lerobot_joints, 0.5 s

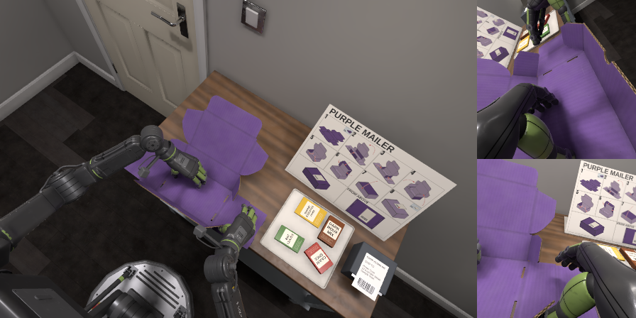R joints 32 44 -41 120 20 -68 75, 522 -158 906, 29 37 -88, 95 -26 20, 88, tips 14 -6 124, 21 97 125, 4 97 125, -13 97 121, -27 97 106. L joints 51 16 -37 74 68 -82 -41, 544 55 867, -5 -3 -100, -26 97 -1, 79, tips 15 0 124, 21 -93 126, 4 -96 124, -13 -95 122, -27 -94 107. Torso joints 404. Base. Camera 326 -237 1810, 38 19 -91, 57 -82 7
{"right_j1.pos": 32.3, "right_j2.pos": 43.8, "right_j3.pos": -40.8, "right_j4.pos": 119.5, "right_j5.pos": 20.4, "right_j6.pos": -67.6, "right_j7.pos": 75.4, "right_grip.pos": 91, "right_thumb_x.pos": 13.7, "right_thumb_y.pos": -5.6, "right_thumb_z.pos": 124.2, "right_index_x.pos": 20.8, "right_index_y.pos": 97.0, "right_index_z.pos": 125.5, "right_middle_x.pos": 3.8, "right_middle_y.pos": 97.0, "right_middle_z.pos": 125.3, "right_ring_x.pos": -12.7, "right_ring_y.pos": 97.3, "right_ring_z.pos": 121.2, "right_little_x.pos": -27.5, "right_little_y.pos": 96.6, "right_little_z.pos": 106.3, "left_j1.pos": 51.0, "left_j2.pos": 16.3, "left_j3.pos": -37.2, "left_j4.pos": 73.5, "left_j5.pos": 67.8, "left_j6.pos": -82.5, "left_j7.pos": -40.8, "left_grip.pos": 82, "left_thumb_x.pos": 15.0, "left_thumb_y.pos": 0.0, "left_thumb_z.pos": 124.1, "left_index_x.pos": 20.9, "left_index_y.pos": -92.9, "left_index_z.pos": 125.7, "left_middle_x.pos": 3.8, "left_middle_y.pos": -95.6, "left_middle_z.pos": 124.2, "left_ring_x.pos": -12.8, "left_ring_y.pos": -94.8, "left_ring_z.pos": 122.0, "left_little_x.pos": -27.4, "left_little_y.pos": -94.1, "left_little_z.pos": 107.4, "t1.pos": 403.9, "forward.pos": 0.0, "left.pos": 0.0, "turn_left.pos": 0.0}

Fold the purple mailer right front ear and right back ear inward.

{"right_j1.pos": 41.8, "right_j2.pos": 39.0, "right_j3.pos": -44.2, "right_j4.pos": 107.1, "right_j5.pos": 43.4, "right_j6.pos": -64.9, "right_j7.pos": 61.8, "right_grip.pos": 86, "right_thumb_x.pos": 16.4, "right_thumb_y.pos": -1.2, "right_thumb_z.pos": 124.8, "right_index_x.pos": 20.7, "right_index_y.pos": 97.1, "right_index_z.pos": 125.4, "right_middle_x.pos": 3.8, "right_middle_y.pos": 97.5, "right_middle_z.pos": 124.8, "right_ring_x.pos": -12.7, "right_ring_y.pos": 97.5, "right_ring_z.pos": 121.2, "right_little_x.pos": -28.2, "right_little_y.pos": 98.3, "right_little_z.pos": 105.4, "left_j1.pos": 50.6, "left_j2.pos": 16.3, "left_j3.pos": -37.5, "left_j4.pos": 73.0, "left_j5.pos": 67.6, "left_j6.pos": -82.6, "left_j7.pos": -41.0, "left_grip.pos": 81, "left_thumb_x.pos": 15.0, "left_thumb_y.pos": -1.8, "left_thumb_z.pos": 124.7, "left_index_x.pos": 20.9, "left_index_y.pos": -92.6, "left_index_z.pos": 125.8, "left_middle_x.pos": 3.6, "left_middle_y.pos": -93.5, "left_middle_z.pos": 124.8, "left_ring_x.pos": -12.8, "left_ring_y.pos": -95.0, "left_ring_z.pos": 122.0, "left_little_x.pos": -27.7, "left_little_y.pos": -95.8, "left_little_z.pos": 107.3, "t1.pos": 403.0, "forward.pos": 0.0, "left.pos": 0.0, "turn_left.pos": 0.0}
